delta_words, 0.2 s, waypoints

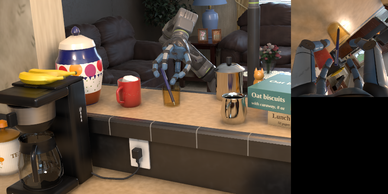R 60 355 1490, -31 65 -69, -29 -76 -58, 71, tips 0 -44 147, 44 1 147, 0 43 147, -42 0 147. Camera 456, -2 28 96, 100 6 0

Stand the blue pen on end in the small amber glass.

R right 0 open 4t500498500i502499500m500502500r497500500
